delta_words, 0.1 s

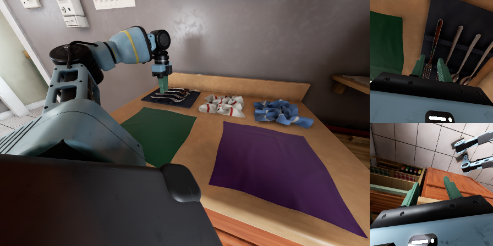R 313 176 -150, 0 100 -1, -99 0 -13, 60. L -105 214 612, 0 100 -2, 31 2 95, 32. Base. Head 66 34. Camera 1181, 0 57 82, 100 0 0

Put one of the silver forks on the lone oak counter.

R right 0 L right 5 down 19 away 2 tipaway 0 B500500500
